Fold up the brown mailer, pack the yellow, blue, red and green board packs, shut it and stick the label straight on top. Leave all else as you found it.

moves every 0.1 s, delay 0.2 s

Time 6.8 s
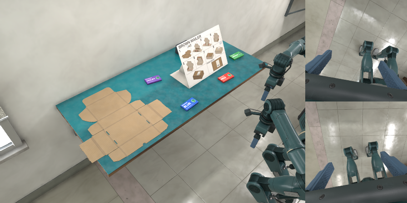C545 R655731491500600501562500578110e708689542 L622737421499600500562501579110e634695348

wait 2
L501500502501499499500
L503501505504497498500
L505502508506495496500
L507502511508494494500e501505496
L508501515510492493500e502504496
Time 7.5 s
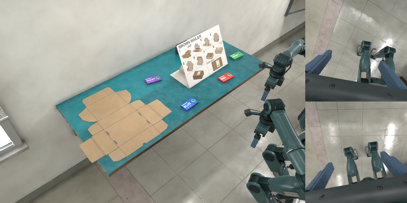C545 R655731491500600501562500578110e708689542 L624737423502600505559495581110e634696347

L510499519513489491500e501508495
L511497522515487488500e500511494
L512494525516485486500e500512494
L513491529518483483500e500513494
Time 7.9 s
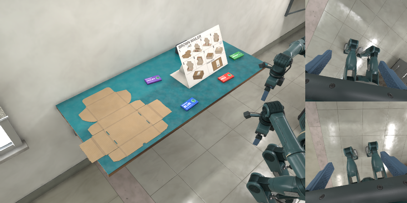C545 R655731491500600501562500578110e708689542 L628737430513596523544474586110e634699345

L514486531519481480500e499516493
L512481532520480477500e498519493
L510475533520479473500e498520493
L507469533521478469500e498520495
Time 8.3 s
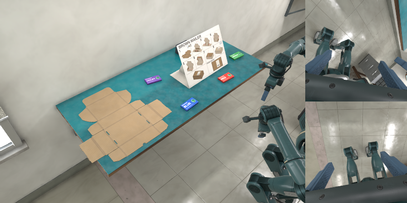C545 R655731491500600501562500578110e708689542 L633732443528580552509443582110e634705343

L503462532521477465500e497522496
L498457530520478461500e495523497
L491454526519479457500e494523499
L483453522519479453500e493526501
